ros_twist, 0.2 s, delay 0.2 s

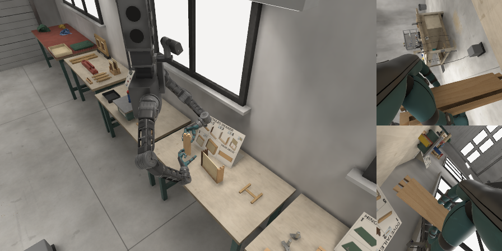R 290 -245 1050, 57 80 17, -81 58 -3, 94, tips 15 -7 124, 24 101 126, 6 101 126, -10 40 66. L 276 -148 1097, -22 -83 -51, 97 -26 0, 35, tips 16 -12 125, 15 -79 125, 6 -44 63, -10 -42 56. Base. Camera 334 -1450 2326, -3 77 -64, 100 2 -2

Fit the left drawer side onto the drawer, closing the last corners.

right_twist: {linear: {x: -0.037, y: 0.044, z: 0.003}, angular: {x: -0.21, y: 0.20, z: 0.49}}
right_gripper: {position: 0.093}
right_thumb: {thumb_x: 0.000, thumb_y: 0.000, thumb_z: 0.000}
right_index: {index_x: 0.000, index_y: 0.000, index_z: 0.000}
right_middle: {middle_x: 0.000, middle_y: 0.000, middle_z: 0.000}
right_ring: {ring_x: 0.000, ring_y: 0.000, ring_z: 0.000}
left_twist: {linear: {x: 0.000, y: 0.000, z: 0.000}, angular: {x: 0.00, y: 0.00, z: 0.00}}
left_gripper: {position: 0.020}
left_thumb: {thumb_x: 0.000, thumb_y: 0.000, thumb_z: 0.000}
left_index: {index_x: 0.000, index_y: 0.000, index_z: 0.000}
left_middle: {middle_x: 0.000, middle_y: 0.000, middle_z: 0.000}
left_ring: {ring_x: 0.000, ring_y: 0.000, ring_z: 0.000}
cmd_vel: {linear: {x: 0.000, y: 0.000}, angular: {z: 0.00}}
